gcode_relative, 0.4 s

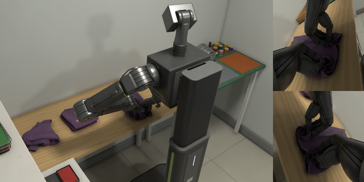R 253 5 14, 0 0 -100, 86 51 0, 0, tips 12 41 100, 18 49 105, 4 48 104, -11 44 102, -24 45 92. L 266 84 15, 0 0 -100, -65 76 0, 0, tips 11 -41 101, 19 -46 106, 2 -40 103, -11 -39 102, -23 -41 91. Base. Camera -800 892 1181, 64 -49 -59, -59 -81 3

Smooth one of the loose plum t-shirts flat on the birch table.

T1 G91 G1 X0.9 Y-4.2 Z9.5
T2 G91 G1 X2.4 Y1.9 Z8.8
T2 M100 (middle) 0.1 1.7 -0.8
